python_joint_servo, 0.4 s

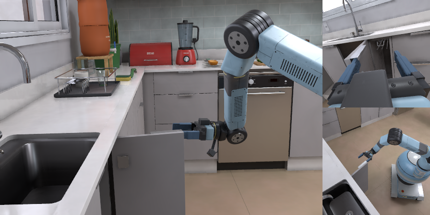R joints 79 58 -28 107 -53 -105 28, 228 -725 878, 83 -55 9, -55 -83 0, 94. Camera 1144 133 1269, -68 -70 -23, -71 70 -3
arm.servo_j([1.387, 1.011, -0.490, 1.869, -0.921, -1.832, 0.489])
arm.gripper.move(0.094)

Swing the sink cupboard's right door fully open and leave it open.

arm.servo_j([1.502, 0.925, -0.485, 1.952, -1.152, -1.698, 0.437])
